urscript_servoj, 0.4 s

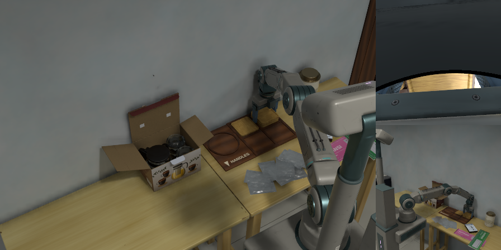R joints 25 75 7 45 -7 60 -21, 709 -263 775, 0 0 -100, 2 -100 0, 90. Torso joints 527. Base. Camera -489 733 2214, 64 -33 -70, -49 -87 -3
servoj([0.4282, 1.3105, 0.1167, 0.7832, -0.1308, 1.0488, -0.3579])
rq_move(47)
set_torso([0.527])
set_base([0.000, 0.000, 0.0000])

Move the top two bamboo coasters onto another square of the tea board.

servoj([0.4268, 1.2973, 0.1152, 0.7905, -0.1284, 1.0547, -0.3485])
rq_move(12)
set_base([0.000, 0.000, -0.0004])
